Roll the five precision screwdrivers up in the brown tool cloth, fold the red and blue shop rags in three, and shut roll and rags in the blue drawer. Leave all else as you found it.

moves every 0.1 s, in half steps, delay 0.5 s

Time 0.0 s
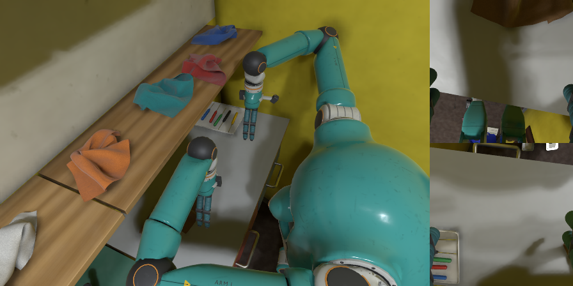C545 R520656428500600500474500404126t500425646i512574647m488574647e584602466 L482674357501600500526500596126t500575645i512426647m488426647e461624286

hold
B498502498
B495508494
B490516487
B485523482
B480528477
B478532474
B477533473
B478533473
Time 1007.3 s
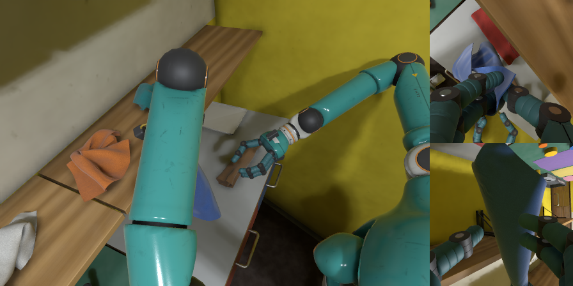C545 R505643367413532462541500409036t500472645i512526646m488526647e624602414 L471602344480595524468471590000t500504647i512494647m488495647e482579263

hold
hold
hold
hold
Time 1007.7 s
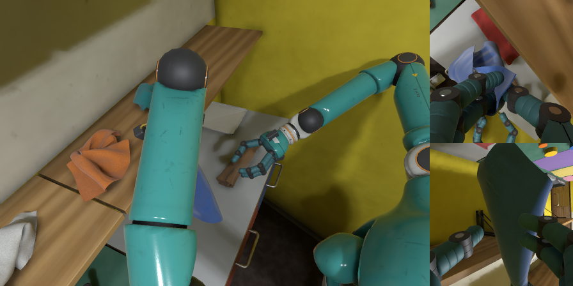C545 R505643367413532462541500409036t500472645i512526646m488526647e624602414 L471602344480595524468471590000t500504647i512494647m488495647e482579263

hold
hold
hold
hold
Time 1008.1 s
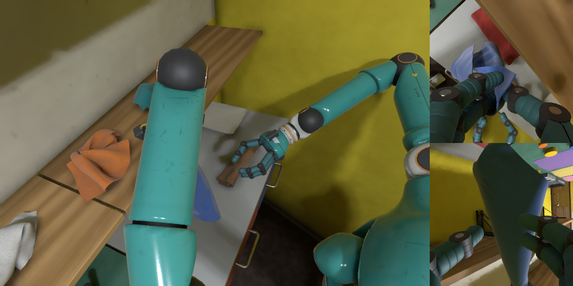C545 R505643367413532462541500409036t500472645i512526646m488526647e624602414 L471602344480595524468471590000t500504647i512494647m488495647e482579263

hold
hold
hold
hold
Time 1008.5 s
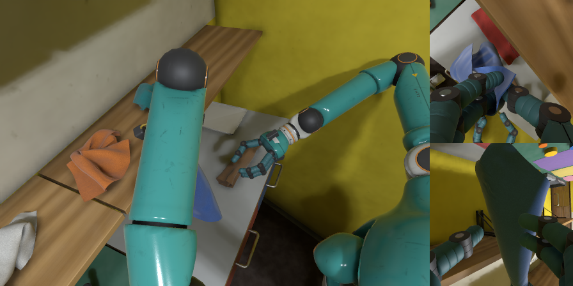C545 R505643367413532462541500409036t500472645i512526646m488526647e624602414 L471602344480595524468471590000t500504647i512494647m488495647e482579263

hold
hold
hold
hold
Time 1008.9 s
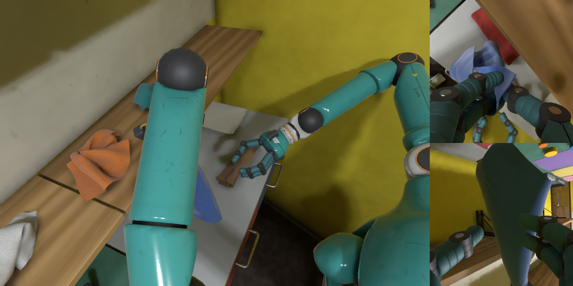C545 R505643367413532462541500409036t500472645i512526646m488526647e624602414 L471602344481595524468471590000t500504647i512494647m488495647e482579263

hold
hold
hold
hold
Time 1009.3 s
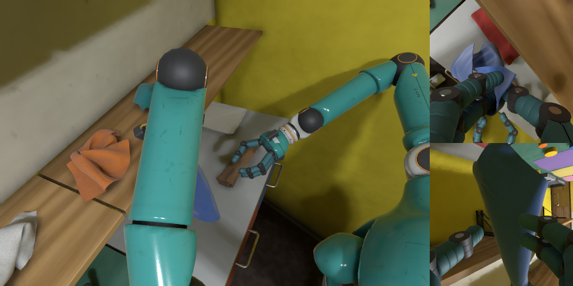C545 R505643367413532462541500409036t500472645i512526646m488526647e624602414 L471602344480595524468471590000t500504647i512494647m488495647e482579263

hold
hold
hold
hold
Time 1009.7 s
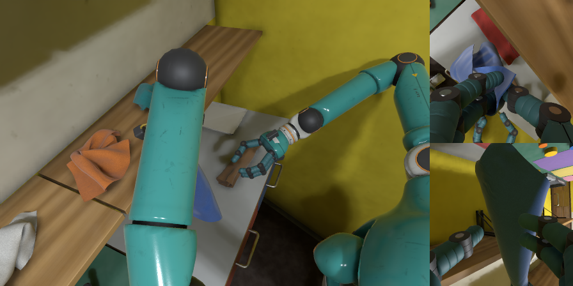C545 R505643367413532462541500409036t500472645i512526646m488526647e624602414 L471602344480595524468471590000t500504647i512494647m488495647e482579263

hold
hold
hold
hold
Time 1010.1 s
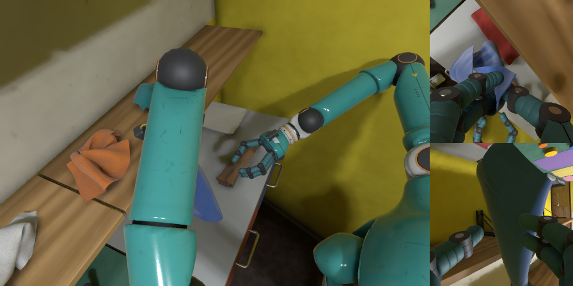C545 R505643367413532462541500409036t500472645i512526646m488526647e624602414 L471602344480595524468471590000t500504647i512494647m488495647e482579263

hold
hold
hold
hold
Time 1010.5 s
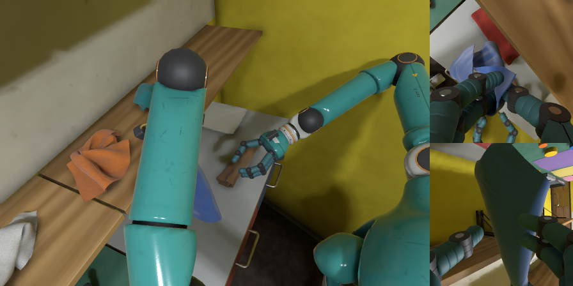C545 R505643367413532462541500409036t500472645i512526646m488526647e624602414 L471602344480595524468471590000t500504647i512494647m488495647e482579263

hold
R498500500t500504500i500496500m500496500 L500500500500508500500
R496500499500498500500m500495500 L500500500498518500500
R494500499500498502500t500505500i500496500 L500500502496526501500
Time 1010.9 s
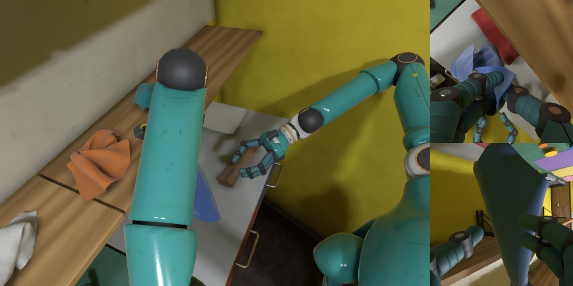C545 R505643367413532462541500409036t500472645i512526646m488526647e624602414 L471602344480595524468471590000t500504647i512494647m488495647e482579263

R492500501500498502500t500503499m500497499 L500500502496530501500
R492502501t500501500m500499500 L500500502496534501500
R492498501500498502500t500504499i500497499m500496499 L500500502496534501500
R492500499t500499500i500501500m500501500 L500500502496534501500
R492500499t500499500i500500501m500501500 L502500502496534501500
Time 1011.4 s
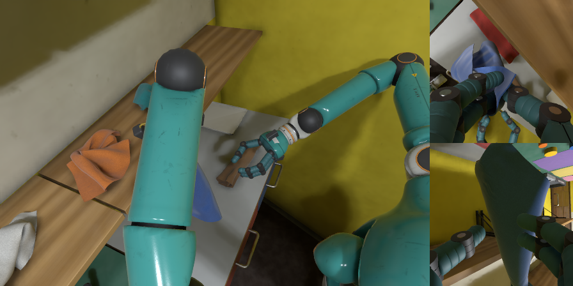C545 R505643367414532461541500409031t500475645i512523646m488523647e623602414 L471602344482595525474471592000t500504647i512494647m488495647e482579262

R492500501498498502500t500499501i500501501 L502500502496534501500
R492498501 L500500502496534501500
R492500501 L500500500493534503500
R492500499 L500500500493534503500
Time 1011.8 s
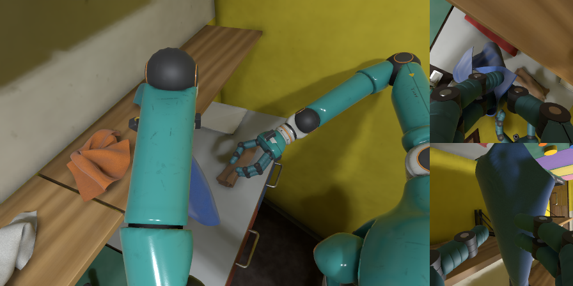C545 R503643367414531460542500409025t500478645i512521646m488520646e621602414 L471602345487596526496474596000t500504647i512494647m488495647e482580263

R492500499500498502500 L500500502496534501500
R492498499 L500500502496534501500
R492500501500498502500 L500500502495534503500
R492500501 L502498502497534506500e508486503
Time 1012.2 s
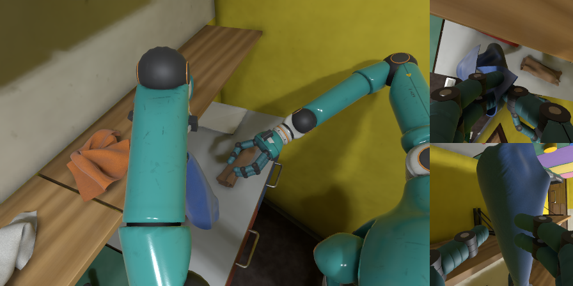C545 R502643367414529458543500410026t500478645i512521647m488521646e620602414 L472602345493596525521477595000t500504647i512495647m488495647e482581265

R492500499 L502500502497534506500
R492500499500498502500 L500500500497534506500
R492500501 L500500500497534506500
R492500501498498502500 L500500502497534506500
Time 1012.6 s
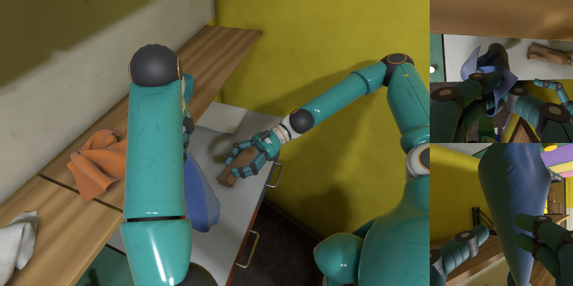C545 R500643367414528458544500410026t500478646i512521647m488521646e618603415 L472603345498597523545481587000t500504647i512495647m488495647e483581267

R492500499 L500500502497534506500
R492500499 L500500502495534503500
R492500501500498502500 L500500502495532503500e511490508
R492500501 L502500502497534506500
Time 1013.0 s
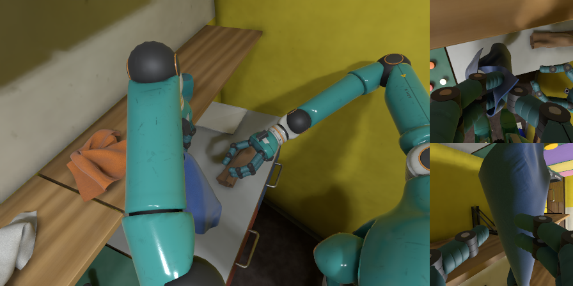C545 R498643367414528457545500411026t500478646i512521647m488521646e616603415 L472602345499598521566485574000t500504647i512495647m488495647e484579268

R492500501 L500500500497534506500
R492498499500498502500 L500498500497534506500
R492500499 L500500502497534506500
R492500501 L502500502497534506500
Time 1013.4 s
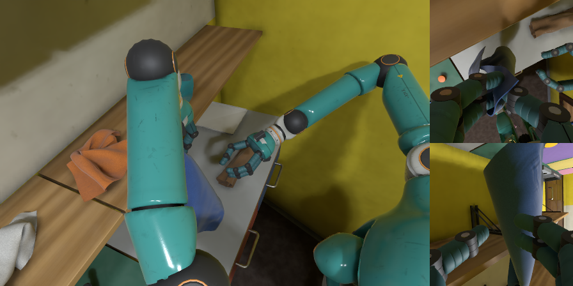C545 R496643367414527455546500411026t500478646i512521647m488521646e614604415 L472602346501598519583489555000t500504646i512495647m488495647e486579270

R492500501 L502500500497534504500
R492500499498498502500 L500500500499534504500
R492500499 L500500500499534504500
R492500499500498502500 L500500502497534506500e510490504
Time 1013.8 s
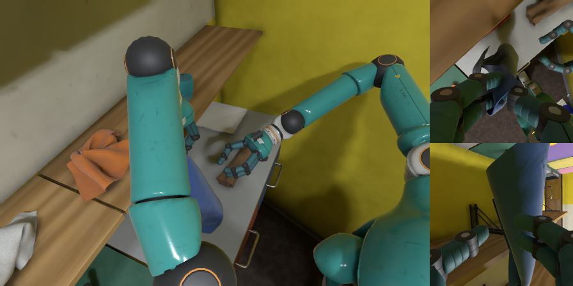C545 R495643367415525454547500412026t500478646i512521647m488521646e612604415 L472602346502599516594493533000t500504646i512495647m488495647e487578272

R492500501 L500500502497534506500
R492500501500498500500 L500500500499532506500
R492500501 L500500500499532504500
R490498498500498502500 L500500500497534504500m500513494
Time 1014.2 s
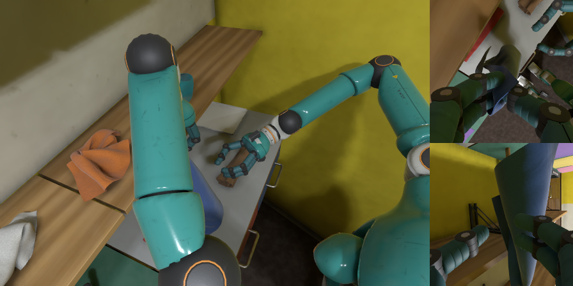C545 R493642367415524453548500412026t500478646i512521647m488521646e610604415 L472602346502599514600497508000t500504646i512495647m488495647e488578273

R492500499 L502500502497534504500
R494500501500498502500 L502500502499534506500
R494500501 L500500500499526504500
R494500499 L500500500500518502500
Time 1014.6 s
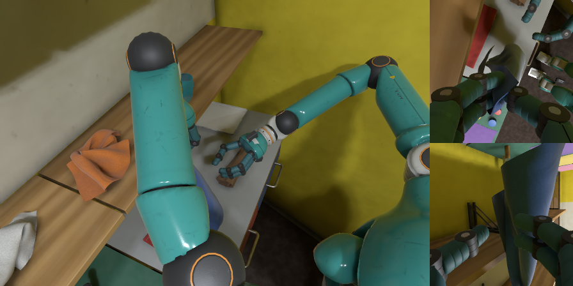C545 R491643367415524452549500413026t500478646i512521647m488521646e608604416 L472602346502599512599500483000t500504646i512495647m488495647e489577274

L500500500498510502500
hold
L500500500500500500500
L500500500
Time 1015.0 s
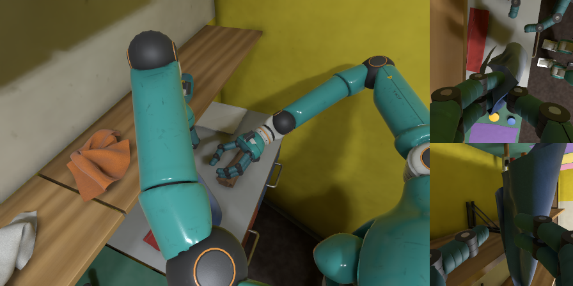C545 R490642366416523451550500414026t500478646i512521647m488521646e606604416 L472602347502599511591503459000t500504646i512496647m488495647e490577276

hold
hold
hold
hold
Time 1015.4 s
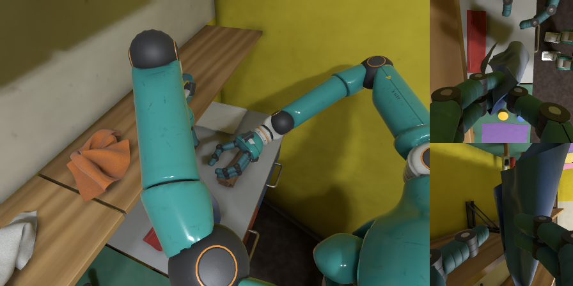C545 R489642366416522451551500414026t500478646i512521647m488521646e606604416 L472602346501600510587504451000t500504646i512496647m488495647e491577276

hold
hold
hold
hold
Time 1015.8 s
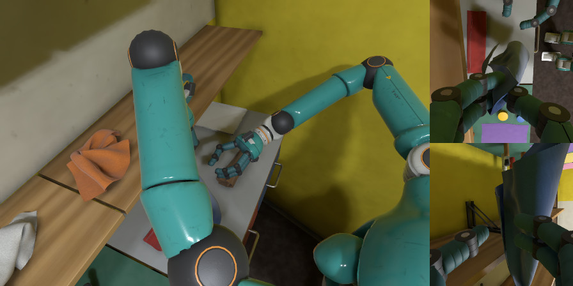C545 R489642366416522451551500414026t500478646i512521647m488521646e606604416 L472602346501599510587504451000t500504646i512496647m488495647e491577276

hold
hold
hold
hold
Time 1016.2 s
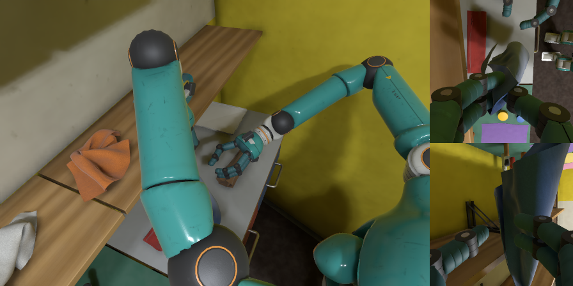C545 R489642366416522451551500414026t500478646i512521647m488521646e606604416 L472602346501599510587504451000t500504646i512496647m488495647e491577276

hold
hold
hold
hold
